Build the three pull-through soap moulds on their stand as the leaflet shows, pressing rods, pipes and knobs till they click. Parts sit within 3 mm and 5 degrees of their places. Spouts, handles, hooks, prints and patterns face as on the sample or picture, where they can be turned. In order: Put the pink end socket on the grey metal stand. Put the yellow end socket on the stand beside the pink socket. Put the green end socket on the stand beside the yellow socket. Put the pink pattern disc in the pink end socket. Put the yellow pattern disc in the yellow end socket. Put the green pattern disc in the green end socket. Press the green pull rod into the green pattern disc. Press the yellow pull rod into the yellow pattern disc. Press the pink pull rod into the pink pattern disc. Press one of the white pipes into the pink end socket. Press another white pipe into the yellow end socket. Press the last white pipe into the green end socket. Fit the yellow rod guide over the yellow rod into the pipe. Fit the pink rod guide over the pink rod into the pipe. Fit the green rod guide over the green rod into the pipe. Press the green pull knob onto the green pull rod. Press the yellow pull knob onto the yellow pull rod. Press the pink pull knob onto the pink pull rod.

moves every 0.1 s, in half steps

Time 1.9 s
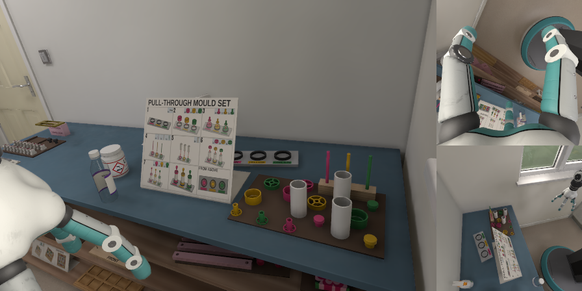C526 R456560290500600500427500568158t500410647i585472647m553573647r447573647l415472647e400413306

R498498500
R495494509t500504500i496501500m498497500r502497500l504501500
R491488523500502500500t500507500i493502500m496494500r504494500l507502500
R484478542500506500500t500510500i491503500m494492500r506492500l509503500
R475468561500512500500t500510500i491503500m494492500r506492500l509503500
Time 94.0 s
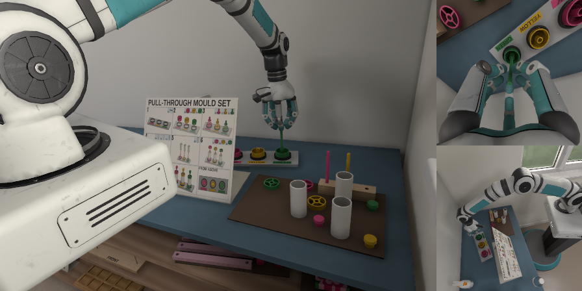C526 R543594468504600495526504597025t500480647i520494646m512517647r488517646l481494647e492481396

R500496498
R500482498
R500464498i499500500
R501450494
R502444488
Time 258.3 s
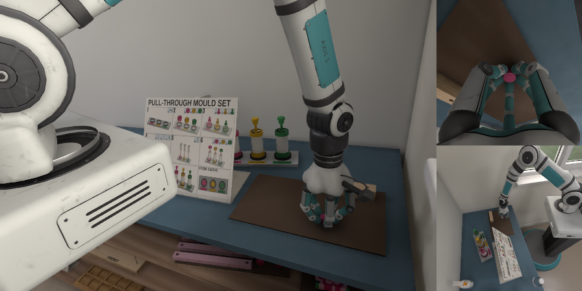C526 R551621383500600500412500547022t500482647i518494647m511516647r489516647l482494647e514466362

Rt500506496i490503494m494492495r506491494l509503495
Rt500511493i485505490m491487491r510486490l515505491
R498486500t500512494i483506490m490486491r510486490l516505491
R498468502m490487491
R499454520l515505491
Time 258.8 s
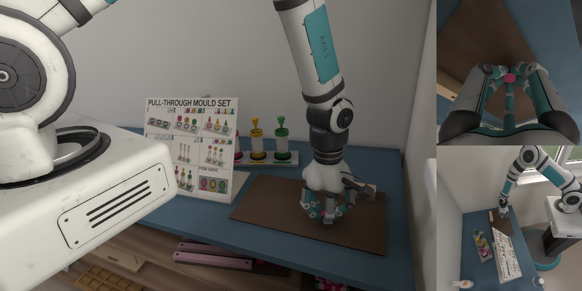C526 R551618383500600500412500547018t500483646i517495646m510514645r490514646l484495646e512463362

R500446544
R498446570
R495454588
R490460596500498500500
R486460595
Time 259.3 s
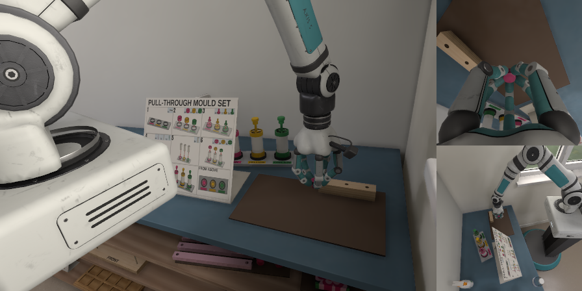C526 R550605403500600500412500547018t500483646i517495646m510514645r490514646l484495646e504458368

R480460594
R476460594500498500500
R472460593
R469460590
R463460588502498502500
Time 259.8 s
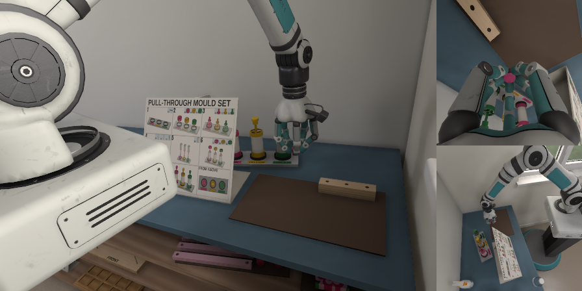C526 R543595429501600499411501546018t500483646i517495646m510514645r490514646l484495646e495458378

R457460585
R451460584500498500500
R448460581500498500500
R444460577
R441460574502498500500
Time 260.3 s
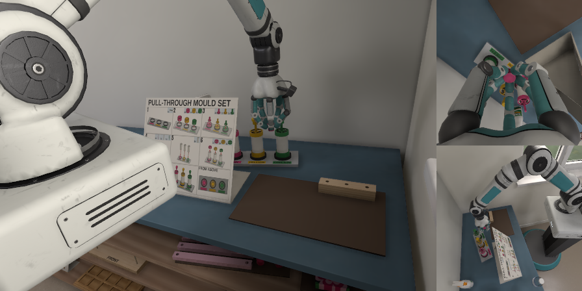C526 R530584452500600499410500544018t500483646i517495646m510514645r490514646l484495646e486458385

R435460571
R432460567
R430460565
R428462562500498502500
R430482552i485507491r510486490l515504491
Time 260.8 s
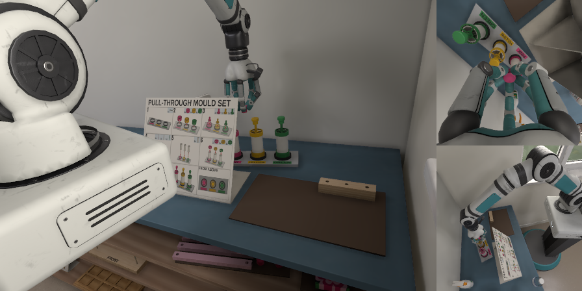C526 R511574471500600499410500543018t500483646i517495646m510514645r490514646l484495646e475458391

R437508543
R457526528
R478530513
R493524503
R498516500
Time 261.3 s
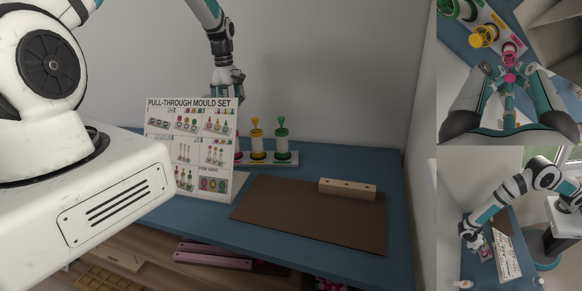C526 R501579479500600499409500542018t500483646i517495646m510514646r490514646l484495646e472464397

hold
R499500496
hold
hold
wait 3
R502496498
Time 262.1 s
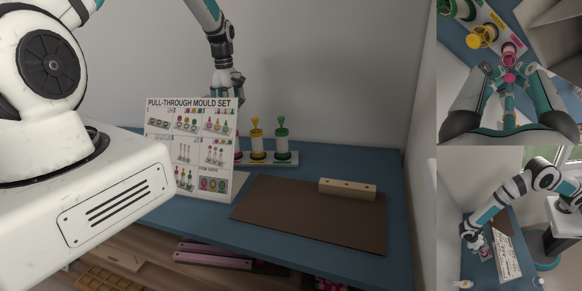C526 R501581478500600499409500542018t500483646i517495646m510514646r490514646l484495646e472464397

hold
hold
R501514496
R501528496
R501526496
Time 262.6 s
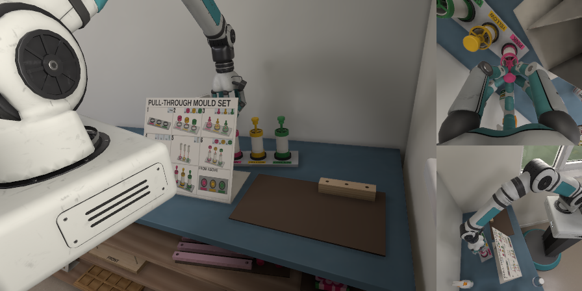C526 R501585478500600499409500542018t500483646i517495646m510514646r490514646l484495646e472466398

R499516496502500498500
R499506496
hold
hold
R500508498
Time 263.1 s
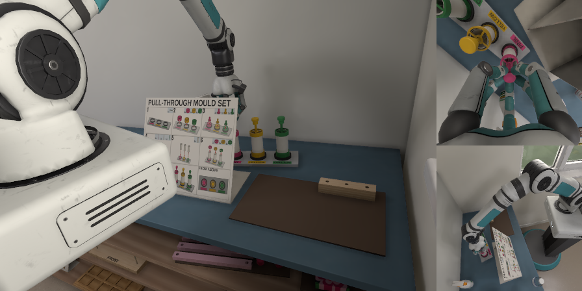C526 R501586478500600500409500542018t500483646i517495646m510514646r490514646l484495646e472466398

R501520496
R499524494
R497530492
R497534492t500511494i484505491l515505491
R497534492
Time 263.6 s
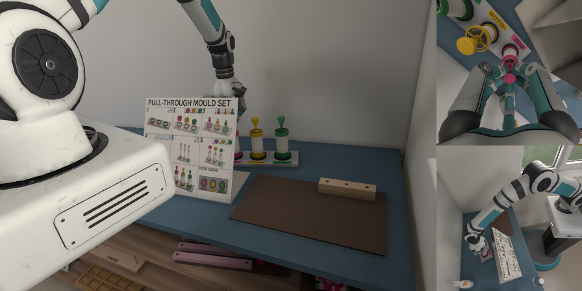C526 R501588478501600502409500542018t500483646i516495645m510514645r490514645l484495645e472468399

hold
R499530492
R499514494
R501498496
R501496496
hold
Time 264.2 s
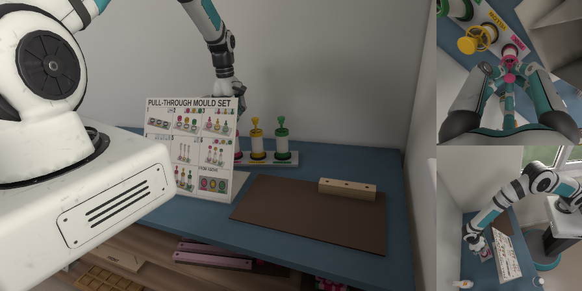C526 R501588478500600500409500542018t500483646i517495646m510514645r490514645l484495645e472467399

hold
hold
R500498498t500508495i487504493m493490493r507489493l512504493
R500496498500498500500t500503499i496501498m497496498r503496498l504501498
Rt500499500i501500500m500501500r500501500l499500500
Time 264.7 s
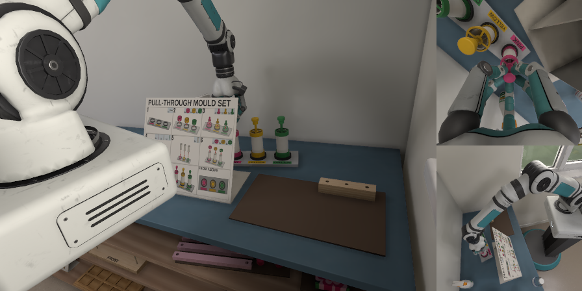C526 R501587478500600500409500542019t500482646i517494646m511514646r490514646l483494646e472467399

hold
Rm500501500r500501500
Rt500499500i500500499r499500500l500500499
Rt500497500i503499500m502502500r498502500l497499500
R500494498t500492500i507497500m505506500r495506500l493497500
R500478498t500490500i510496500m507509500r494509500l489496500
R503458496500504500500t500490501i510497501m507509501r494509501l489496501
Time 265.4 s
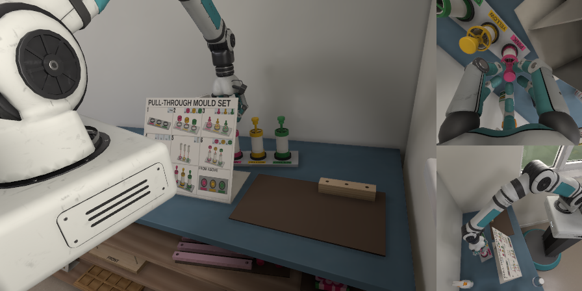C526 R501586478500600500409500542035t500474646i524492646m515521646r485520646l476492645e472466398

R516440488500514500500i507498501m504506501
R531434480500524500500t500496500r497503500l496499501
R537438479500532502500
R535446479500536502500r499501500
R531450480500538500500
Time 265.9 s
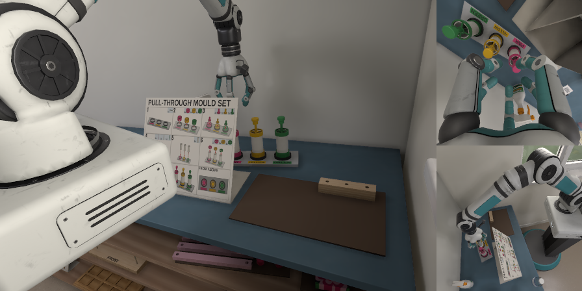C526 R509570474500600500421499562049t500467646i531490647m519526647r481526646l469490646e474458392

R531450480500538500500
R533450481500538500500
R535450481500536500500
R531456482500528500500
R522464485498520500500
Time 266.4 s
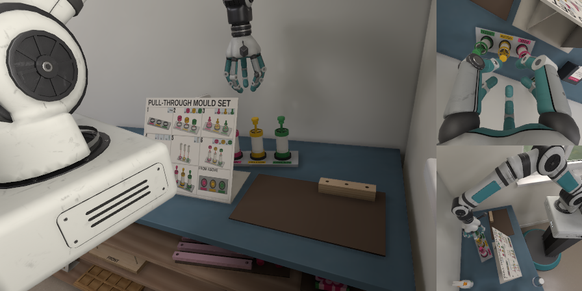C526 R517557470500600500446499584049t500467646i531490647m519526647r481527647l469490647e476453386

R516474490498512500500
R509484493500506500500
R505494495
hold
hold
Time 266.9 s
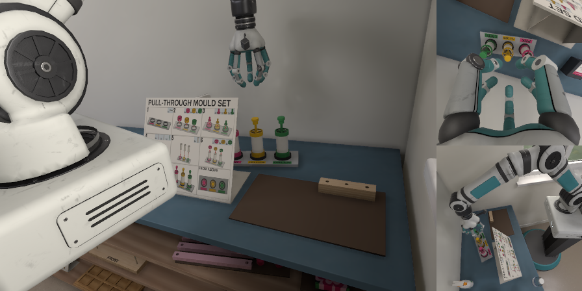C526 R520554469500600500451500587049t500467646i531490647m519526647r481527647l469490647e477452385

hold
hold
hold
hold
hold
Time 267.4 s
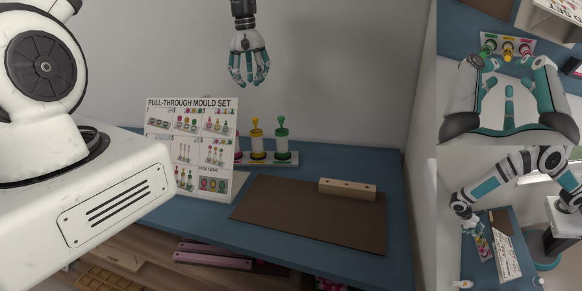C526 R520554469500600500451500587049t500467646i531490647m519526647r481527647l469490647e477452385

hold
hold
hold
hold
hold
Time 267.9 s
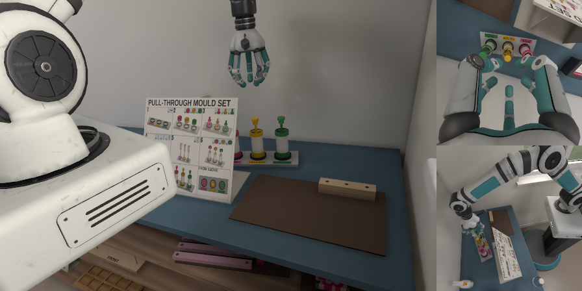C526 R520554469500600500451500587049t500467646i531490647m519526647r481527647l469490647e477452385

done
